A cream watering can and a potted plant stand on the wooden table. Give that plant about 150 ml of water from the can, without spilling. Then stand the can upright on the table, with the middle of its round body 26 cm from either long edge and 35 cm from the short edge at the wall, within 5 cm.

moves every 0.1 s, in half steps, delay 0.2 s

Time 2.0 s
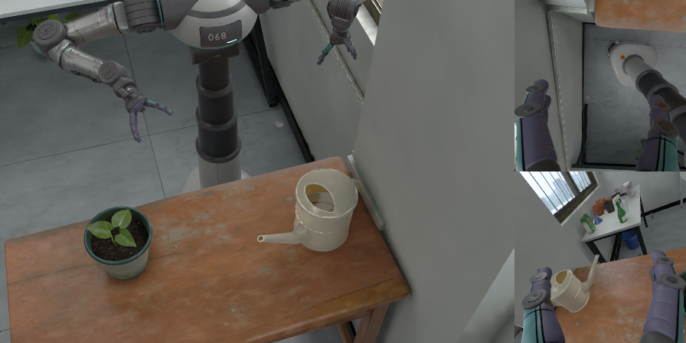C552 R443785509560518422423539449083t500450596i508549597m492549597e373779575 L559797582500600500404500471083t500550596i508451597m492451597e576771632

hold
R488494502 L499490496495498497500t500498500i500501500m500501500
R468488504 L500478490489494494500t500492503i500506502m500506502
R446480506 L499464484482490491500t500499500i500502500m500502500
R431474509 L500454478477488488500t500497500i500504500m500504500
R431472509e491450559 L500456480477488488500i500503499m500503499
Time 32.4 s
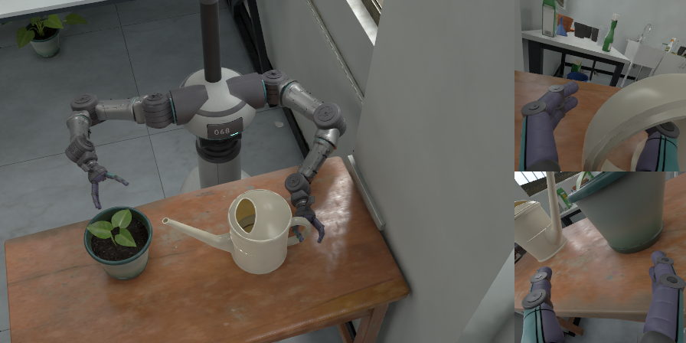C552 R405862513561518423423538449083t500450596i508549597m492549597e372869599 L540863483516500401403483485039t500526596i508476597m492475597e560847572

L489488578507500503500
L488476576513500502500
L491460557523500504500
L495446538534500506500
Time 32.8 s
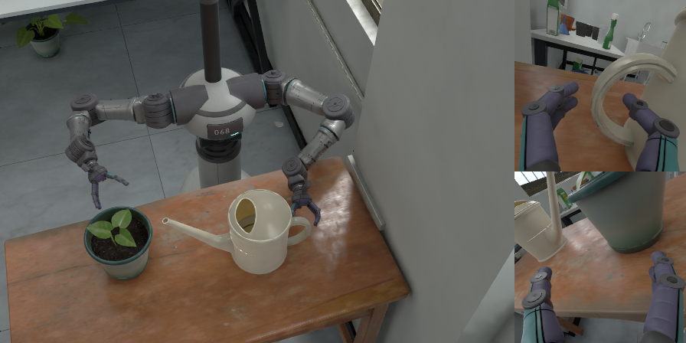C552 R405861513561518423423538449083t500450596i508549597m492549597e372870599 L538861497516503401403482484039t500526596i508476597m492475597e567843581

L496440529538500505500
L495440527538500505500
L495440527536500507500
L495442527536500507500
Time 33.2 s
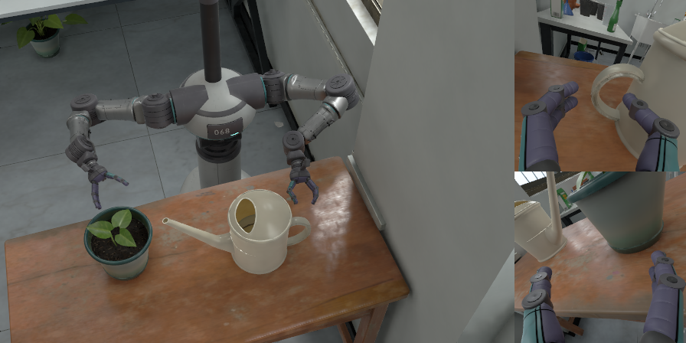C552 R405861513561518423423538449083t500450596i508549597m492549597e372869599 L537851505515527405403484480039t500526596i508476597m492475597e565829589

L494450524532500506500
L496460519525500505500
L498478511515500503500
L499492504
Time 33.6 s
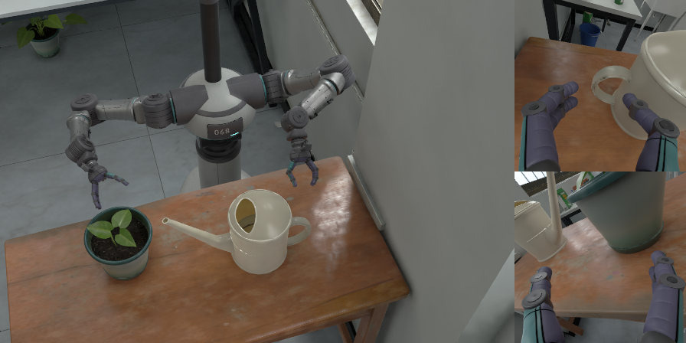C552 R405862513561518423423538449083t500450596i508549597m492549597e372869599 L536839511514549414404485476039t500526596i508476597m492475597e561820594

hold
hold
hold
hold
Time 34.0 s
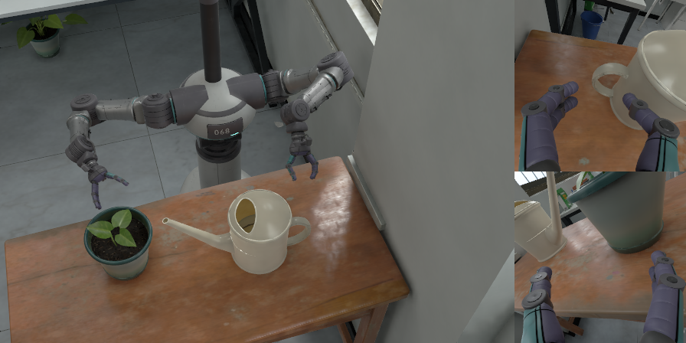C552 R405861513561518423423538449083t500450596i508549597m492549597e372869599 L536838512513553416404485475039t500526596i508476597m492475597e561819594

L502500498
hold
hold
L500500500
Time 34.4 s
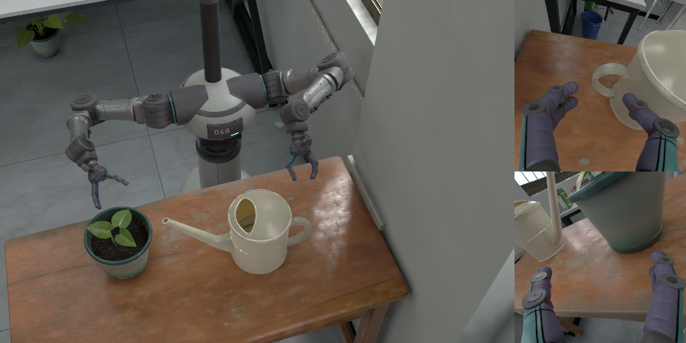C552 R405861513561518423423538449083t500450596i508549597m492549597e372869599 L536838512513553416404485475039t500526596i508476597m492475597e561820594

hold
hold
hold
hold
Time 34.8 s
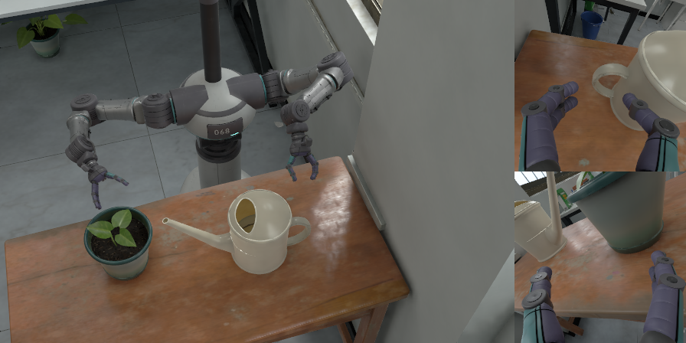C552 R405861513561518423423538449083t500450596i508549597m492549597e372869599 L536838511513553416404485475039t500526596i508476597m492475597e561820594

hold
hold
hold
hold
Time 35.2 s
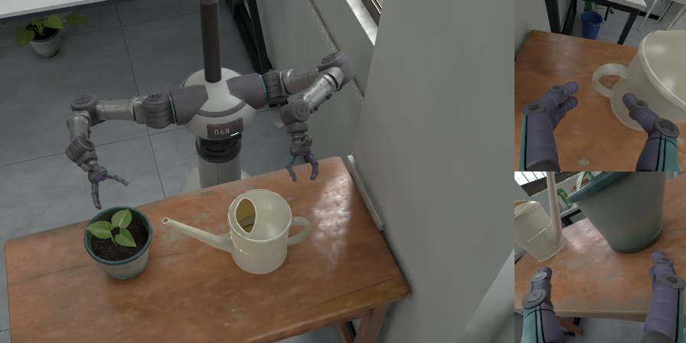C552 R405861513561518423423538449083t500450596i508549597m492549597e372869599 L536838511513553416404485475039t500526596i508476597m492475597e561820594

hold
hold
hold
hold
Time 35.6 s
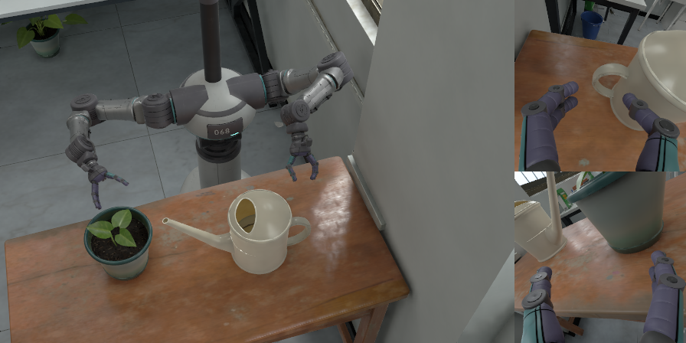C552 R405861513561518423423538449083t500450596i508549597m492549597e372869599 L536838511513553416404485475039t500526596i508476597m492475597e561820594

hold
hold
hold
hold
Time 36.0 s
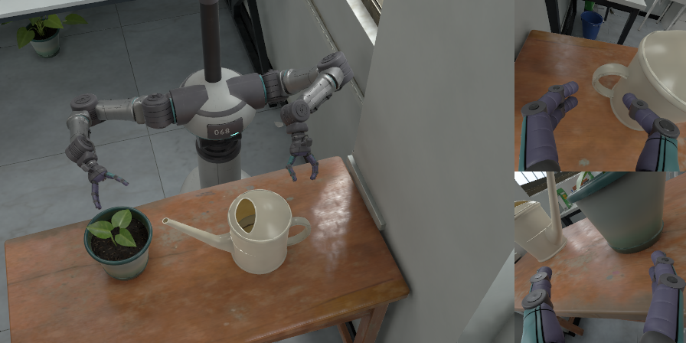C552 R405861513561518423423538449083t500450596i508549597m492549597e372869599 L536838511513553416404485475039t500526596i508476597m492475597e561820594

done
